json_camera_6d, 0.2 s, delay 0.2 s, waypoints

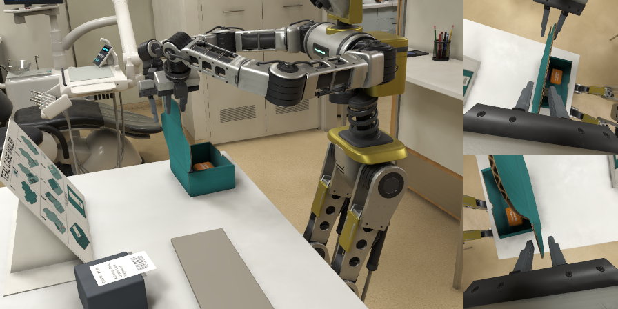R -215 -114 1654, 17 98 8, -94 18 -29, 29. L -155 -129 1462, -12 64 76, 93 -19 31, 30. Base. Camera 1502, -5 -93 -36
{"right": {"position": [-0.215, -0.114, 1.654], "rotation": [0.298, 0.022, -0.954, -0.939, 0.184, -0.289], "gripper": 0.029}, "left": {"position": [-0.155, -0.129, 1.462], "rotation": [-0.342, -0.744, 0.574, 0.932, -0.191, 0.308], "gripper": 0.030}, "base": [0.000, 0.000, 0.000]}

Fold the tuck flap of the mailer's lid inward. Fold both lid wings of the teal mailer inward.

{"right": {"position": [-0.215, -0.114, 1.654], "rotation": [0.298, 0.021, -0.954, -0.939, 0.183, -0.289], "gripper": 0.000}, "left": {"position": [-0.155, -0.129, 1.462], "rotation": [-0.338, -0.746, 0.574, 0.933, -0.183, 0.311], "gripper": 0.000}, "base": [0.000, 0.000, -0.001]}
